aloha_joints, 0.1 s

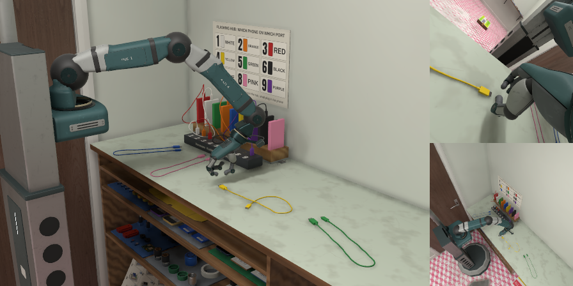R joints 25 73 66 80 171, 486 -206 37, -1 11 -99, -95 30 4, 10, tips 17 29 106, 17 65 108, 6 43 74. Torso joints 741. Base. Camera -550 -1573 732, 56 76 -32, 80 -60 -1
[0.431, 1.276, 1.159, 1.396, 2.979, 0.11, 0.017, 0.029, 0.106, 0.017, 0.065, 0.108, 0.006, 0.043, 0.074, 0.741, 0.000, 0.000, 0.000]

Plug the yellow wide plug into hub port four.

[0.431, 1.277, 1.159, 1.393, 2.980, 0.11, 0.017, 0.029, 0.106, 0.017, 0.065, 0.108, 0.006, 0.044, 0.075, 0.741, 0.000, 0.000, 0.000]
